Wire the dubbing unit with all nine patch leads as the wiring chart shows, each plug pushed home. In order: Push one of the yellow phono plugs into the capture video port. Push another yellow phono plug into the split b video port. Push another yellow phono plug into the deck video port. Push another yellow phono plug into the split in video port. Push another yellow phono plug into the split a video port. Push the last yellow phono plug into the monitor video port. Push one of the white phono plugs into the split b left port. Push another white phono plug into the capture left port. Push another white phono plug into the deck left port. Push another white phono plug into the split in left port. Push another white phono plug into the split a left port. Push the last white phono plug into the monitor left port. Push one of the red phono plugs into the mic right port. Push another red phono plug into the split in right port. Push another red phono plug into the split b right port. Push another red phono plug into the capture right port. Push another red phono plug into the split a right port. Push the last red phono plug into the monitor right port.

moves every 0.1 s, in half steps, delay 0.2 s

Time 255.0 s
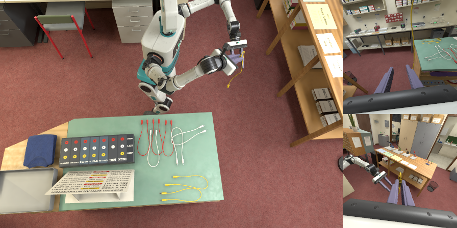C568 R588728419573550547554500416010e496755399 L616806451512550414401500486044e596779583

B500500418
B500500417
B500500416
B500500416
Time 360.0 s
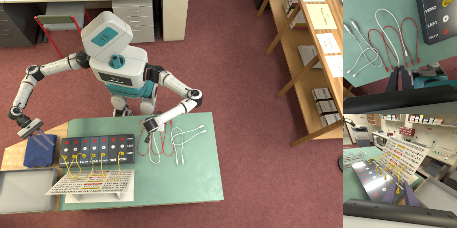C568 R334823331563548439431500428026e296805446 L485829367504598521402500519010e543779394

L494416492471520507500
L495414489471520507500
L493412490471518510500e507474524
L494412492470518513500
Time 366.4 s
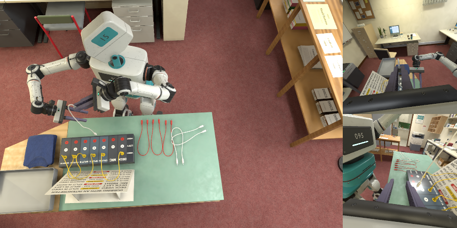C568 R381821379587549499499500400043e295805448 L401728354415550486483500599010e502752387

hold
hold
hold
hold
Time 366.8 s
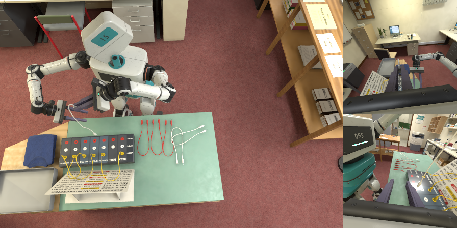C568 R381821379587549499499500400043e295805448 L401728354415550486483500599010e502752387

hold
hold
hold
hold
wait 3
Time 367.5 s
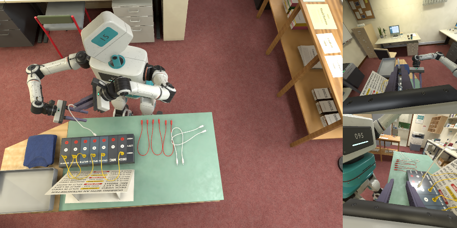C568 R381821379587549499499500400043e295805448 L401728354415550486483500599010e502752387

hold
R502500499
R501504487
R502508470
R502512446503500498500
R504516426504500495500e526504437
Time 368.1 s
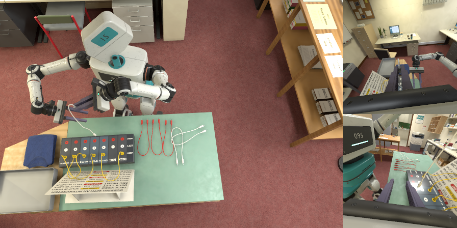C568 R381821377587549499499500400043e296806445 L401728355415550486483500599010e502752387

R505520417502500496500
R509518422501502497500
R512516442501502497500
R515514464
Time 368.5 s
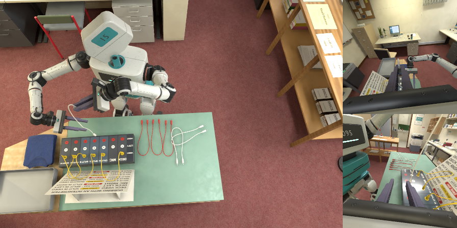C568 R382825361588547501499502400043e303808430 L401728354415550485483500599010e502752387

R514512481500502500500
R510508493
hold
R501500502500500500500
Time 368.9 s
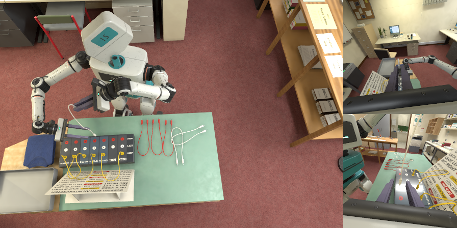C568 R385828354589546500499503400043e306809426 L401728354415550486483500599010e502752387

hold
hold
hold
hold
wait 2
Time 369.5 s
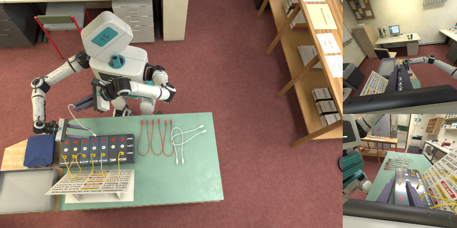C568 R385828354589546500499503400043e306809426 L401728354415550486483500599010e502752387

R507504500500500500497
R516508499
R528514498
R532516498500500500490
R526514500
R519510499
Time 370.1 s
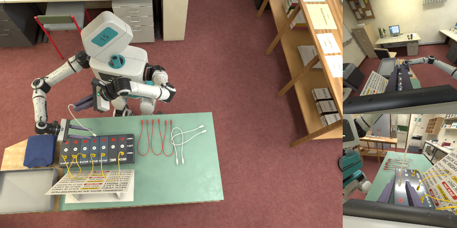C568 R390830354589546500499503400030e307810424 L401728354415550486483500599010e502752387

R509506499
hold
R500500500
R500500500500500500470
